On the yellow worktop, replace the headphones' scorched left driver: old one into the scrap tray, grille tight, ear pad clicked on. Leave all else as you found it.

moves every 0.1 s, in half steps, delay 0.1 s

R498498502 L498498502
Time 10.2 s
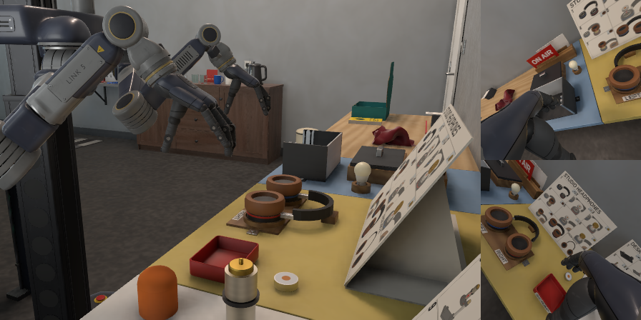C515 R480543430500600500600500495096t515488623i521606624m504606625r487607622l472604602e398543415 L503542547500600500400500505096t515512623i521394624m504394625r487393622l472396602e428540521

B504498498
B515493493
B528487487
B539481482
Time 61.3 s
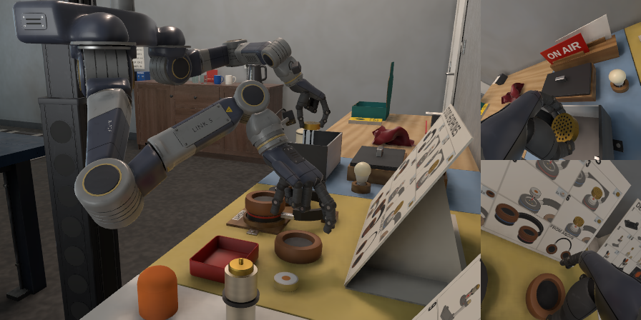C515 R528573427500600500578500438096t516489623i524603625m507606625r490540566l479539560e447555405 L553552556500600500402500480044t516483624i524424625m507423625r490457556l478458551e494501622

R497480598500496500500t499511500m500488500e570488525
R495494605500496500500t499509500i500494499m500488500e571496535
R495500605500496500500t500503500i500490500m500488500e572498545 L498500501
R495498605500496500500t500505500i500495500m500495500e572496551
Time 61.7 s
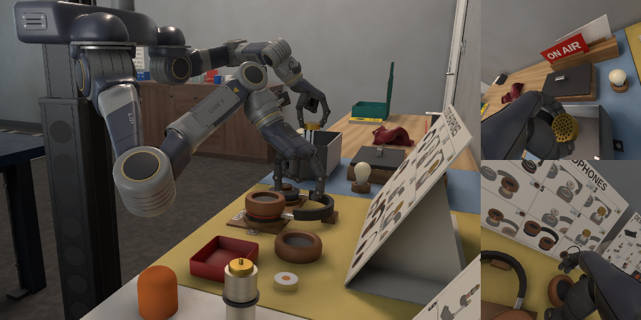C515 R528567447500600500580500440069t515507625i524591625m507591626r490540566l479539560e462552409 L554552556500600500402500480044t516483624i524424625m507423625r490457556l478458551e494501622

R495498605500496500500i500496500m500495500e574478549
R496500607500496500500t500502500i500497500e579448539
R496500605501496502500t500502500e581432540
R497500602501496502500t500508499i500496500m500496499l500500499e575434553
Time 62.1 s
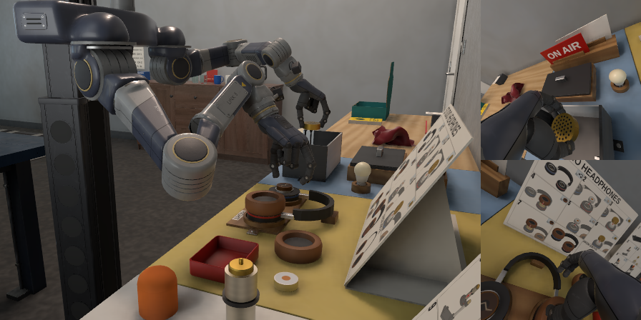C515 R528567467501600500581499442058t515511625i523584626m507583626r490540566l479539560e479547419 L554552556500600500402500480044t516483624i524424625m507423625r490457556l478458551e494501622

R497508598502496499500t500501500i500499500m500499500l500499500e564440557
R495518586502496499500t500508499i500495499m500496499r500500499l500500499e550446555
R495530554t500497500i500501500m500502500r500500501l500500501e530460532
R498536524e512478511
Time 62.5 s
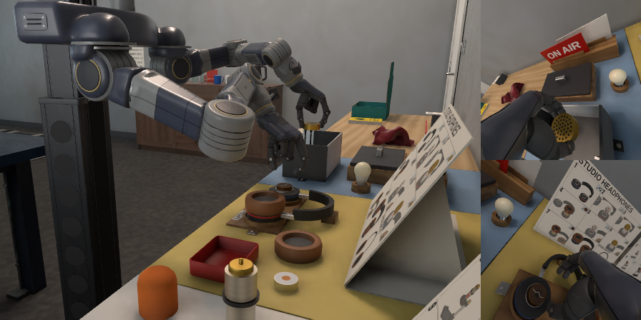C515 R527569491500600499583499444050t515515625i523580625m506580625r490540566l479539559e494533431 L554553556500600500402500480044t516483624i524424625m507423625r490457556l478458551e494501622

R497526505r500500501e502492499
hold
hold
Rl500500499
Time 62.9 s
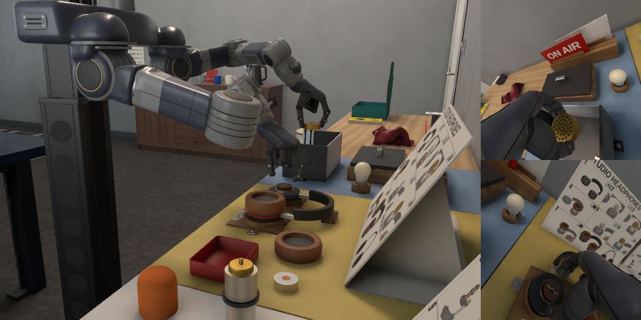C515 R527575495500600500583500445053t515513624i523581626m507581625r490540566l478539560e495530433 L554552556500600500402500480044t516483624i524424625m507423625r490457556l478458551e494501623

R499502498
R499516498e501492496
R499530496e502484493
R499528496e501492496
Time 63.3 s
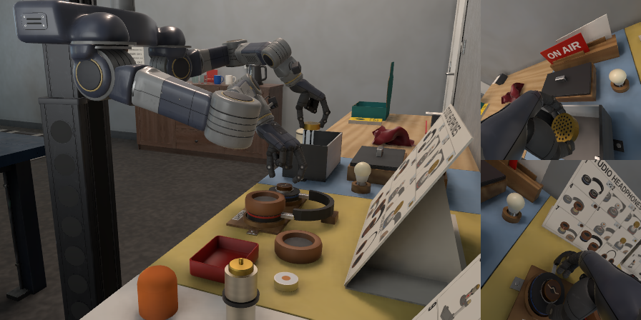C515 R527576495500600500583500445054t515512624i523581626m507582625r490540566l478539559e495529432 L554553556500600500402500480044t516483624i524424625m507423625r490457556l478458551e494501623

R499520498
R498512501
hold
hold
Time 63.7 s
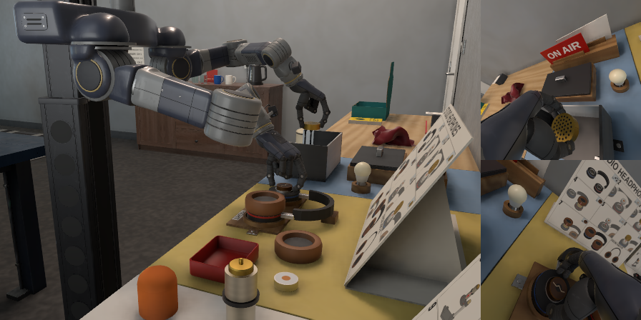C515 R528581494500600500583500445054t515512624i523581626m507582625r490540566l478539559e495529432 L554553556500600500402500480044t516483624i524424625m507423625r490457556l478458551e494501623

Rt500504500i500496500m500496500
Rt500512500i500488500m500488500
Rt500512500
Rt500511500i500487500m500488500
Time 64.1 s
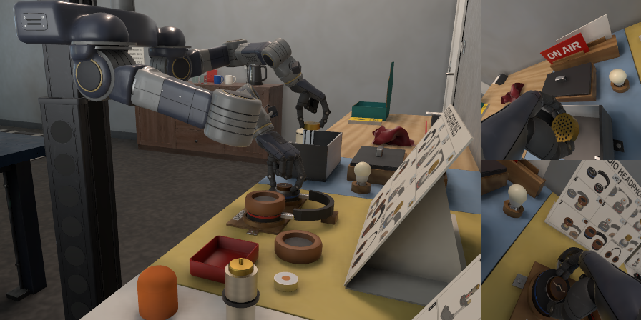C515 R528581495500600500583500445041t515519625i524574626m507575625r490540566l478539559e495529432 L554553556500600500402500480044t516483624i524424625m507423625r490457556l478458551e494501623

Rt500499500i500499500m499500500
Rt501509498i499496499m500497499r500500498l501500499
R497500499t502520495i499493497m500493497r500500497l501500497
Rt502526492i499488496m500489496
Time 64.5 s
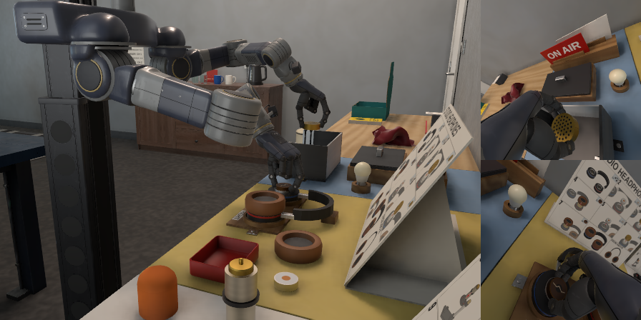C515 R528581495500600500583500445034t515522624i523571626m506572625r490540565l479539559e495529432 L554553556500600500402500480044t516483624i524424625m507423625r490457556l478458551e494501623

R497498499t502523493r500500497
R497488499t502525493i498486497m499486496r500500497l501501498
R499476498l501501498
R499460498r500500497l500501498e506472498
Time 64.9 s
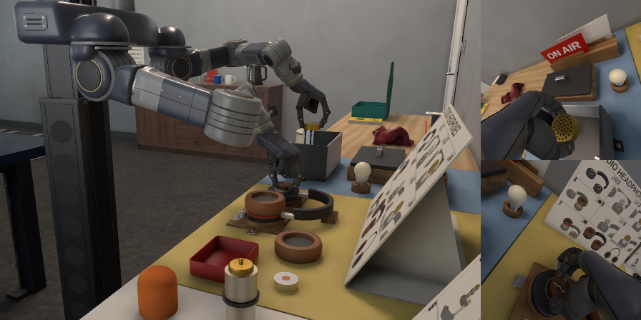C515 R527580494500600500583500445032t515523624i524570625m506571625r490540562l479540556e495529432 L554553556500600500402500480044t516483624i524424625m507423625r490457556l478458551e494501623

R496446493500502500500r500500497l500500498e509442495
R483442470500510500500e501420478
R473452439500518500500r500501497l500501498e486408458 Le502502499
R464472417500524500500e470412443
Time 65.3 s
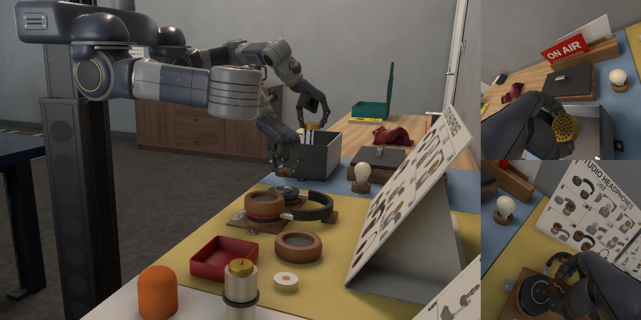C515 R525569490500600500580500441032t515523624i523570626m506570626r490540559l479540553e496517430 L554553556500600500402500480044t516483624i524424625m507423625r490457556l478458551e494501623

R460490406500528500500e458416438
R458498402500528500500m500487495r500501499l500501498e449420443
R456500401500530500500e442446441
R456500401500530500500e436478437
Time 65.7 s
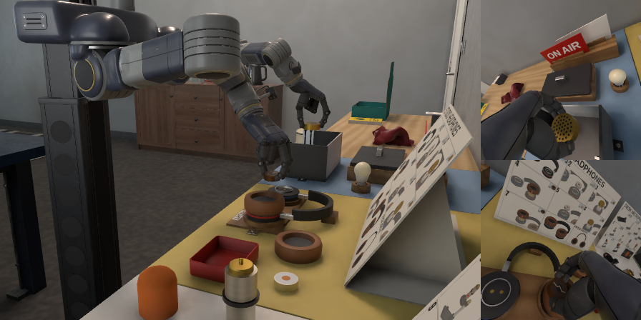C515 R517567469501600500566499425032t515523624i523569626m506570625r490541557l478542551e487499417 L554553556500600500402500480044t516483624i524424625m507423625r490457556l478458551e494501623

R456500403501530502500r499501499e431494435
R458498402499530503500
R458498402498528501500e417514437
R456498403500528500500e406522441
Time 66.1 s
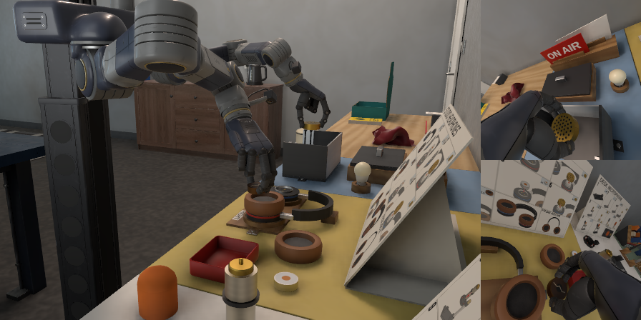C515 R507567448500600500548500412032t515523624i523569626m506570625r490542556l478542550e471495403 L554552556500600500402500480044t516483624i524424625m507423625r490457556l478458551e494501623

R456500403500530500500e403512451
R458500402498530501500e402500461
R459502404498528501500e404494473
R463518415498526501500e420500481
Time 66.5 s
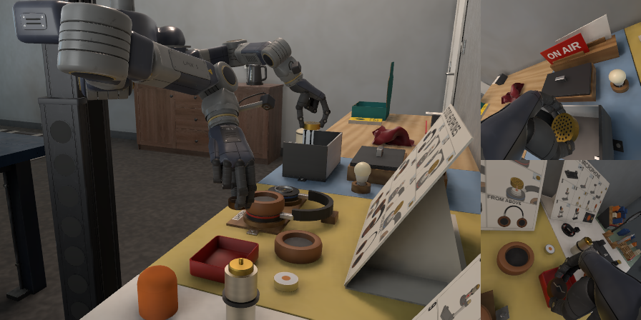C515 R498567426500600500527500404032t515523624i523569626m506570625r490542556l478542550e449498392 L553552556500600500402500480044t516483624i524424625m507423625r490457556l478458551e494501623

R469536432500522500500e444512490
R480546460500512500500e472522493
R492544484e499524498
R497526497497502499500e508514497
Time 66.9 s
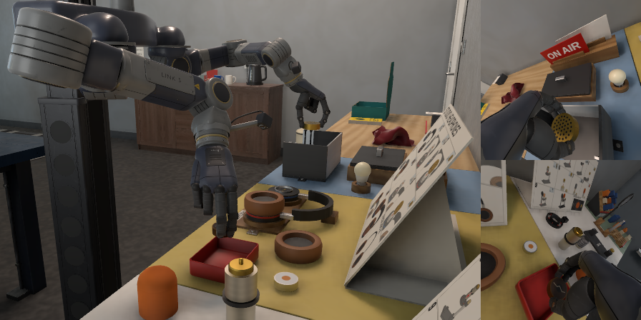C515 R492575414500600501514501401032t515523624i523569626m506570625r490542556l478542550e435500389 L553552556500600500402500480044t516483624i524424625m507423625r490457556l478458551e494501622

hold
hold
hold
R504518499
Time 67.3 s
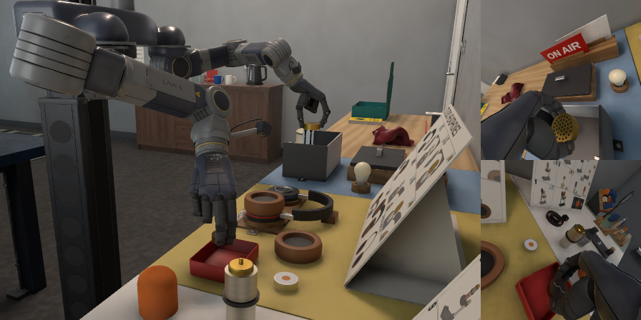C515 R492578414500600500513500401032t515523624i523569626m506570625r490542556l478542550e436502389 L554552556500600500402500480044t516483624i524424625m507423625r490457556l478458551e494501622

R506538498
R504542501
R500534500
R498524501
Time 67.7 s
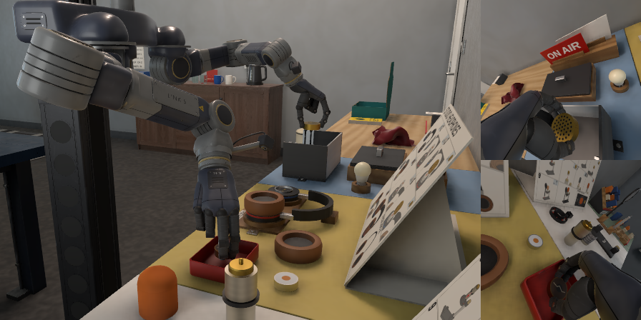C515 R494585413500600500513500401032t515523624i523569626m506570625r490542556l478542550e438506389 L554553556500600500402500480044t516483624i524424625m507423625r490457556l478458551e494501622

R498518501t502519495i499490497m500490496r500501500
Rt501507499i500497499m500497499
R498502501t500499500i500501500m500501500r500499500e504496501
Rt500498500i500502500m500502500r500499500
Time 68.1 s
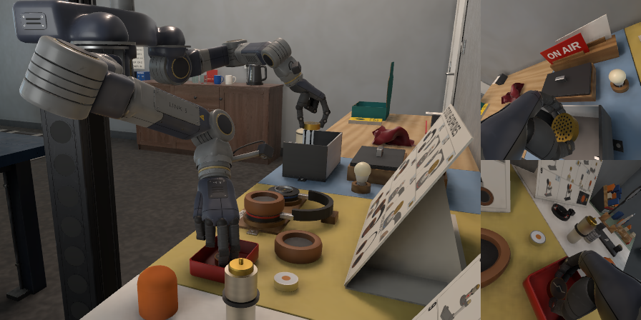C515 R493588413500600500513500401033t515522624i524570625m506571625r490543556l478542550e439509389 L553552556500600500402500480044t516483624i524424625m507423625r490457556l478458551e494501622

Rt500497500i500503500m500503500
Rt500496500i500504500m500504500
Rt500494500i500507500m500507500r500500503l500498504
Rt500496500m500505500r500499503l500499503
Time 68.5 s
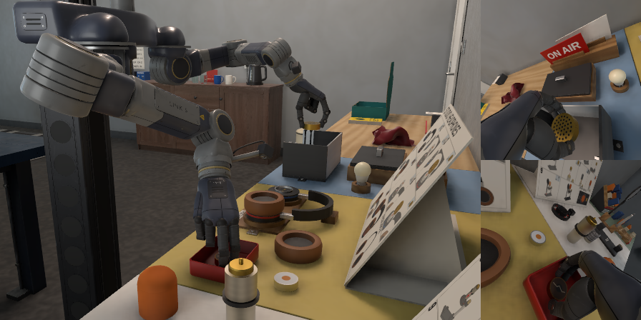C515 R493588413500600500514500401041t515518624i524574625m506575625r490542556l478542550e439508389 L554552556500600500402500480044t516483624i524424625m507423625r490457556l478458551e494501622

Rr500499507l501498506
Ri500501500l501499502
R498494501t500497500i500503500m500503500l501498503
R498476501r500500502l501499503
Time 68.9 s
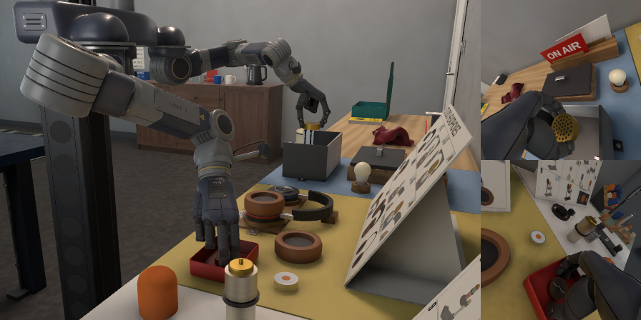C515 R493588413500600500513500401048t514515624i524578625m506579625r490540563l479540556e439508389 L554552556500600500402500480044t516483624i524424625m507423625r490457556l478458551e494501622

R502454499r500500502
R519444487500498500500r500500502l500500502e495466504
R542448473500496500500r500500502l500500501e499462503
R566468459500496500500l500500501e514478504
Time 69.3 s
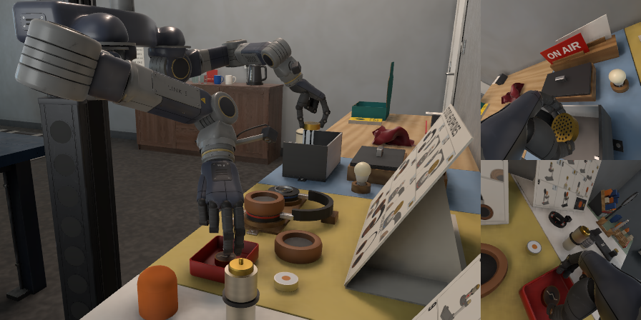C515 R497579411500600499514499401054t514513624i524581625m506581625r490540565l479539559e438504389 L553552556500600500402500480044t516483624i524424625m507423625r490457556l478458551e494501622

R582490449500494500500e527496504
R582504449500494500500e533510504
R573512454500494500500e533516504
R547526469e527520504
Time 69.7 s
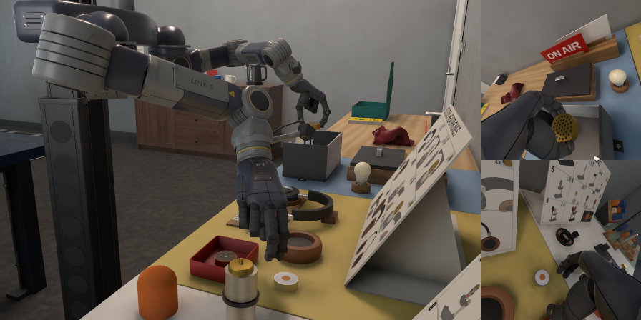C515 R514577400500600500518500402054t514512624i524581625m506582625r490540566l479539559e443502390 L554552556500600500402500480044t516483624i524424625m507423625r490457556l478458551e494501622

R520536485499498498500e518522502
R507524496
hold
hold
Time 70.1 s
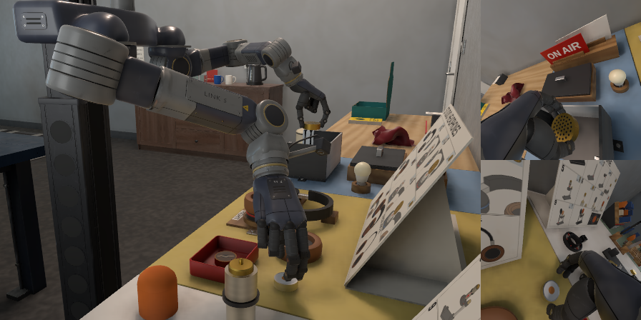C515 R519583397500600500520500402054t514512624i524581625m506582625r490540566l479539559e447505390 L554552556500600500402500480044t516483624i524424625m507423625r490457556l478458551e494501623

R496500501
hold
hold
R498516501
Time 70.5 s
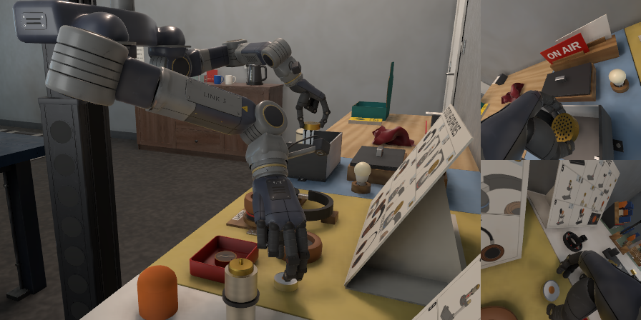C515 R519583397500600500520500402054t514512624i524581625m506582625r490540566l479539559e447505390 L554552556500600500402500480044t516483624i524424625m507423625r490457556l478458551e494501623

R498532501
R498530501
R499522503
R498510501
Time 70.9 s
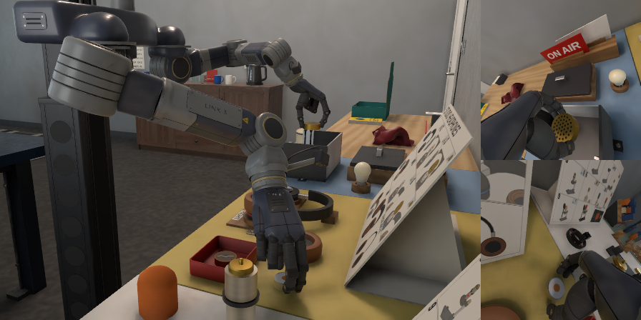C515 R518588397500600500520500402054t514512624i524581625m506582625r490540566l479539559e447509390 L554552556500600500402500480044t516483624i524424625m507423625r490457556l478458551e494501622

R498502501
hold
Rt501504500i500496500m500496500
Rt501512500i500488500m500488500
Ri500488500m500488500
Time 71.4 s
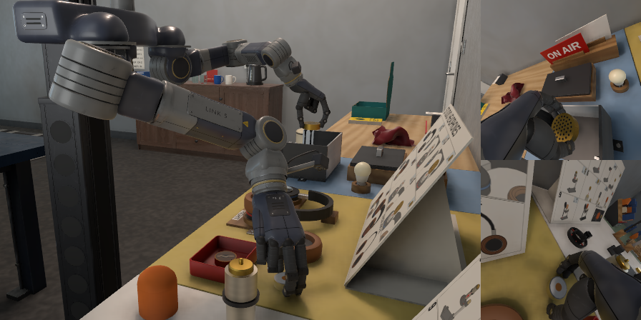C515 R519589397500600500520500402051t515514624i524579625m506580625r490540566l479539559e448510390 L554552556500600500402500480044t516483624i524424625m507423625r490457556l478458551e494501622

Rt500511500i500488500m500488500
Rt500498500i500499500m500498500
Rt500508498i499496499m500497498r500500499l500501499
Rt501519495i498492498m500493497r500500497l501501498
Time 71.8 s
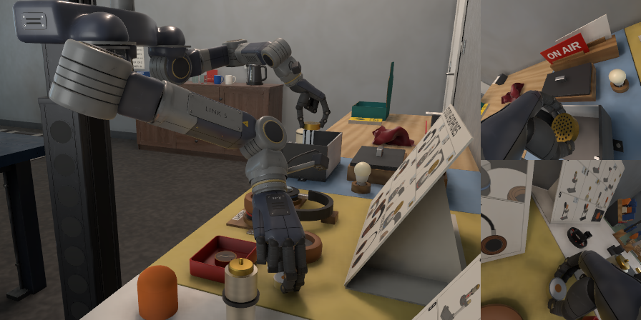C515 R519589397500600500520500402036t515519625i524570626m506570626r490540566l479539559e448510390 L554552556500600500402500480044t516483624i524424625m507423625r490457556l478458551e494501622

Rt502527492i498488497m500490496l501500497
R498496501t502525493m500489496r500500497l501500497
R499484503t502525493i499485496m500487496r500500497
R499468503r500500497l500500498e501480502
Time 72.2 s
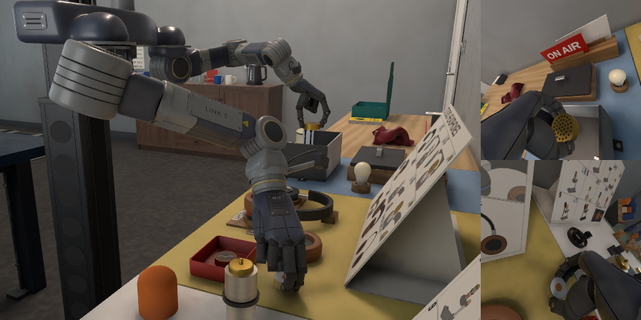C515 R519589397500600500520500402032t515523624i524570626m506570625r490540563l479539557e447510390 L554552556500600500402500480044t516483624i524424625m507423625r490457556l478458551e494501622

R498450507r500500497l500500498e499468503 Le501494497
R499434517r500500497l500501498e499462503
R501426534500496500500e504460505
R502428554500490500500r500501497l500501498e511464509
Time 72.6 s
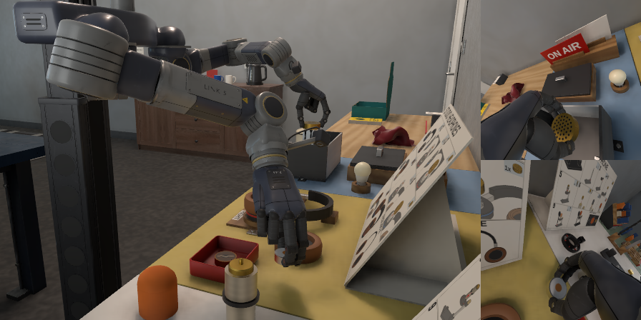C515 R519577400500600500520500402032t515522624i525569625m506570625r490540559l479540554e447503390 L554552556500600500402500480044t516483624i524424625m507423625r490457556l478458551e494500622

R505446577500484500500e525474511
R507472595500478500500e544486517
R508490603500476500500t503526493r500501499l500501499e556498521
R508496603501476502500e558506521
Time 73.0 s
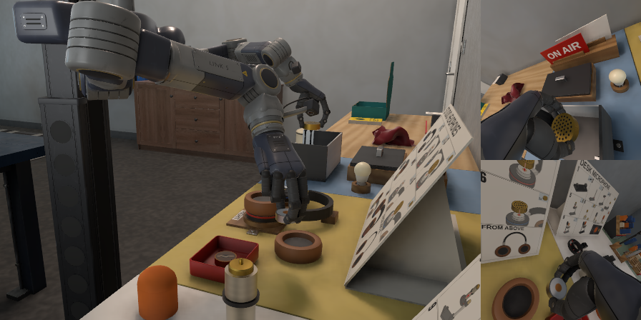C515 R520568415501600500531500405032t515522624i525569625m506570625r490541557l478540552e452497393 L553552556500600500402500480044t516483624i524424625m507423625r490457556l478458551e494500622

R508500603501476502500e565506529
R506500604500474500500r500501499e563502531
R506498604500474500500e565506537
R508498603502476499500e565508541
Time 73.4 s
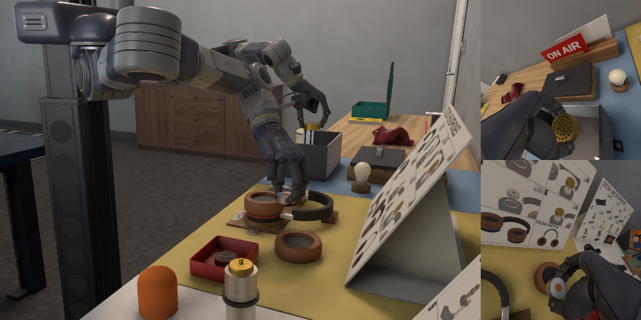C515 R522568440500600499551499414032t516522624i525570625m506570625r490542556l478541551e466498399 L554552556500600500402500480044t516483624i524424625m507423625r490457556l478458551e494500622

R508500603502476499500e565506548
R506500604500474500500e565506556
R505498602500474500500e562510559
R505498602500476500500e559506567
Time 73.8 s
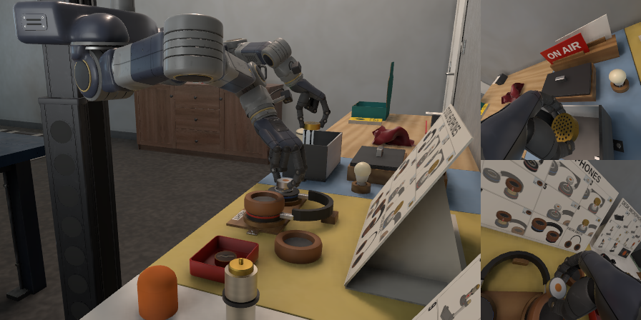C515 R525568463500600500566500425032t516522624i525570625m506569625r490542556l478541551e481499410 L554552556500600500402500480044t516483624i524424625m507423625r490457556l478458551e494500622

R507500601500476500500e554504572
R507502601502476499500e548508572
R506510593502478499500
R503522577502480499500
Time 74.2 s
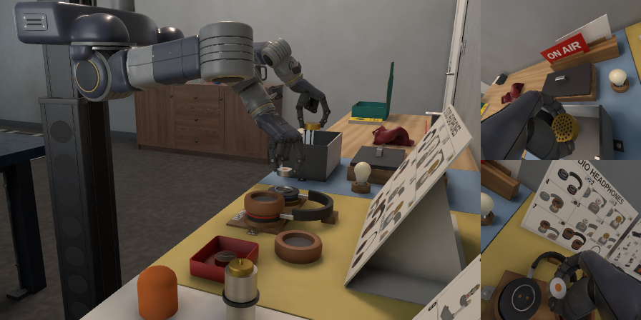C515 R527568486500600500579500438032t516522624i525570625m506569625r490542556l478541551e493501425 L554552556500600500402500480044t516483624i524424625m507423625r490457556l478458551e494500622

R501536546502488499500
R499540517500494500500
R499526503500498500500
hold
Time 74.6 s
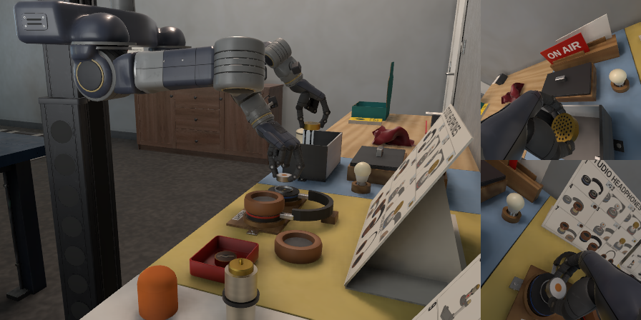C515 R527576495500600499584500445032t516522624i525570625m506569625r490542556l478541551e498506434 L554553556500600500402500480044t516483624i524424625m507423625r490457556l478458551e494500622

hold
hold
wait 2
R499498496
hold
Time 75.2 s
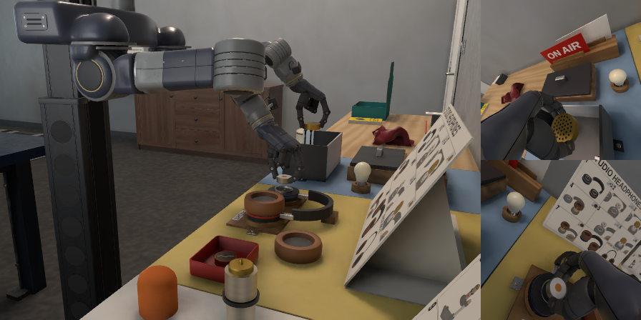C515 R527576495500600500583500445032t516522624i525570625m506569625r490542556l478541551e498507434 L554553556500600500402500480044t516483624i524424625m507423625r490457556l478458551e494500622

hold
hold
R497512497e501500502
R496522495
R497520497
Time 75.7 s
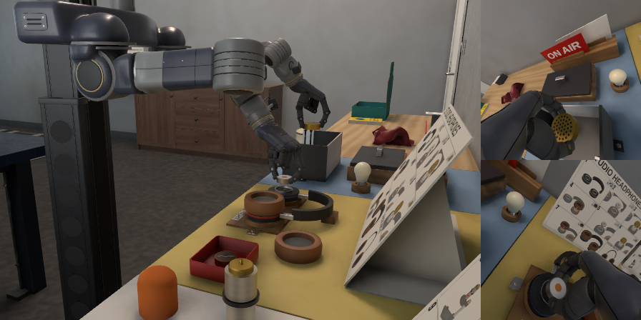C515 R527577494500600500583500445032t516522624i525570625m506569625r490542556l478541551e498507434 L554552556500600500402500480044t516483624i524424625m507423625r490457556l478458551e494500622

R497514499
R497510499
R497508499t501520495i498490497m500491497
R497504499t500507499i499496499m500497499
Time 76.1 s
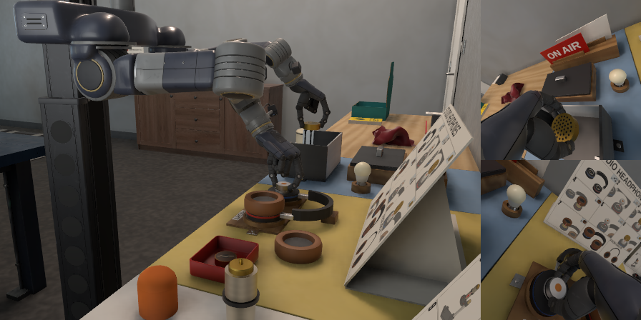C515 R527581494500600500583500445032t516522624i525570625m506569625r490542556l478541551e498509434 L554553556500600500402500480044t516483624i524424625m507423625r490457556l478458551e494500622

Rt500499500i500501500m500501500
Rt500498500i500502500m500503500
Rt500498499i500504500m500504500
Rt500497500i500504500m500505501
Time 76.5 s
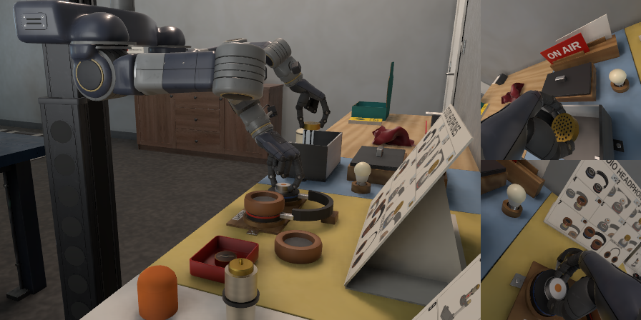C515 R527581494500600500583500445036t516520625i525571625m506570624r490542556l478541551e498509434 L554553556500600500402500480044t516483624i524424625m507423625r490457556l478458551e494500622

Rt500491500i500510500m500512501r500500503l500499501
Rt499493500m500514501r500499504l501498505
Ri499506500r500498507l500499504
Rm500502500l500499503
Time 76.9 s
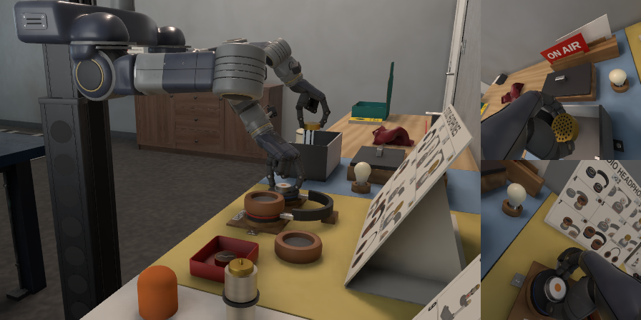C515 R527581494500600500583500445052t516513624i525580625m506580625r490542558l478540553e498509434 L554553556500600500402500480044t516483624i524424625m507423625r490457556l478458551e494500622

R497496499t500497500i499503500m500501500r499500504l500500502
R498478501t500489500i500512500m500509500r500500502
R499456496t500481500i500520500m500518500r500500502l500500502
R497440480t500483500i500514500e487460479
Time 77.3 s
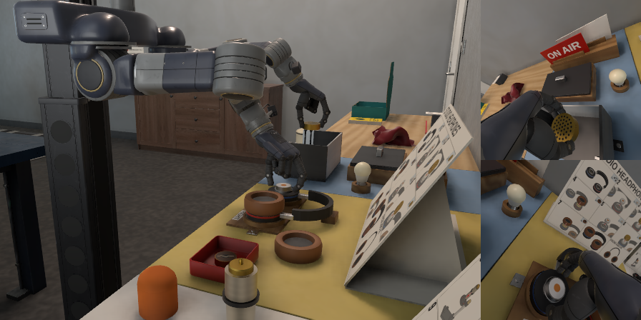C515 R527580494500600500583500445061t515509624i524585626m506586625r490541564l478540557e498508434 L554553556500600500402500480044t516483624i524424625m507423625r490457556l478458551e494500622

R499438460500502500500i500509500m500510500r500500502l500500502 L496498495
R498460431r500500501 L487502475
R498484408500504500500l501500501e449484418 L478506448
R499496399l501500501e440490417 L471510426
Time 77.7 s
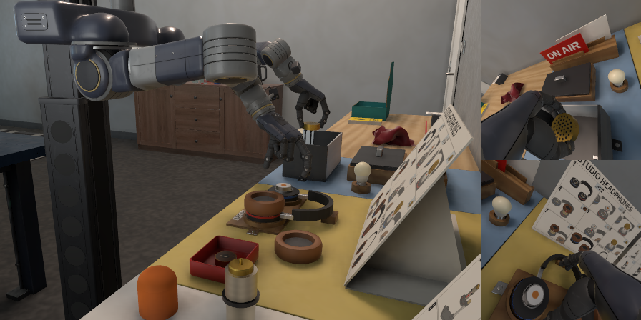C515 R527568485500600499583500444095t515492624i524602626m506602625r490540566l478540559e493501425 L553553554500600500402500480044t516483624i524424625m507423625r490457556l478458551e495500621

R501500398500504500500e433488419 L467512414
R499500399500504500500e426488426 L463516409
R498498401500504500500e422490431 L461516410
R498498401500504500500e421494440 L460514408
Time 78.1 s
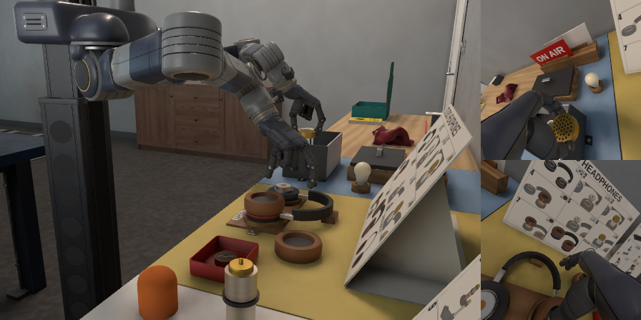C515 R527568463500600500581500442095t515492624i524602626m506602625r490540566l479540559e478498407 L546556536500600500402500480044t516483624i524424625m507423625r490457556l478458551e506500609

R500500401499504498500 L462514407
R500500401499504498500e418524450 L463518409
R499502403500504500500e423528461 L464526413498500501500
R498516414500504500500 L467536422
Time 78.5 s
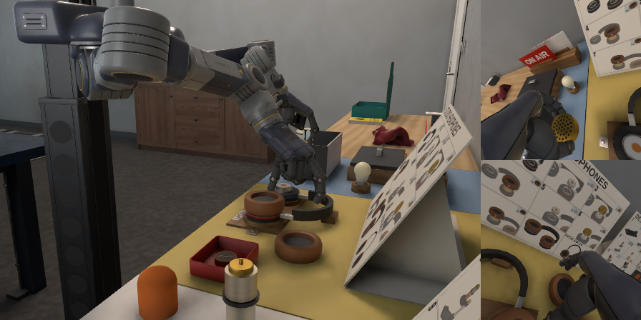C515 R527568444500600500580500440095t515492624i524602626m506602625r490540566l479540559e459500395 L538559518500600500402500480044t516483624i524424625m507423625r490457556l478458551e516502588

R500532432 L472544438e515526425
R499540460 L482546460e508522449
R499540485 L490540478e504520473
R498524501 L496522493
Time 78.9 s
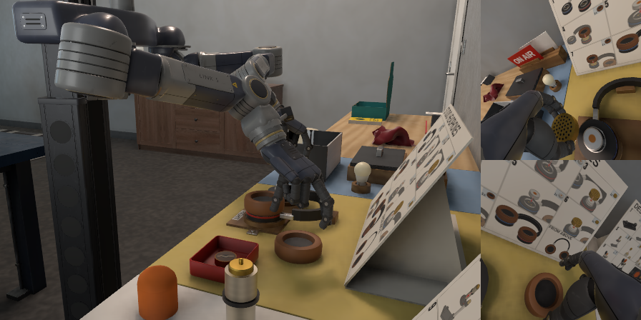C515 R527574426500600500579500438095t515492624i524602626m506602625r490540566l479540559e448504391 L532569502499600500402500480044t516483624i524424625m507423625r490457556l478458551e520507573

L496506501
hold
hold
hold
